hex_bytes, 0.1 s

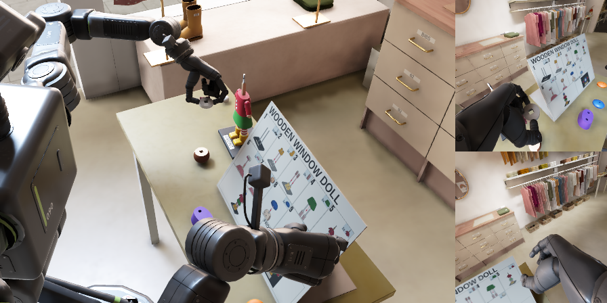R 153 606 433, 30 65 70, 92 0 -39, 24, tips 15 20 124, 15 74 125, 6 43 74, -10 40 66, -21 39 60. L -49 759 961, 1 87 -49, -100 0 -2, 20, tips 17 -22 106, 17 -70 108, 6 -44 68, -10 -42 60, -22 -40 54. Base. Camera 982, 1 70 72, 100 -1 0

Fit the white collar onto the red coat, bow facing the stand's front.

800800800800800800BEC8008008008008008008008008008008008008008008007FA7CC7CA86E7FF737D41800800800800800800800800800800800800800800800800800800
